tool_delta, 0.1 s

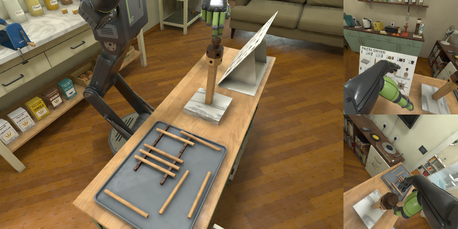R 147 303 720, 0 100 1, -19 2 -98, 49, tips 14 15 124, 24 79 125, 6 79 125, -10 40 66, -22 39 60. L 183 345 980, 1 76 -65, -100 1 -1, 96, tips 15 12 123, 21 -106 124, 4 -106 125, -13 -107 122, -28 -104 102. Base. Camera 1486, -2 70 72, 100 3 0

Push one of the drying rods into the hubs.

R497504500501500502485t501512500i500489500m500488500r500500500l500501500 L500500500500500500500 B500500500
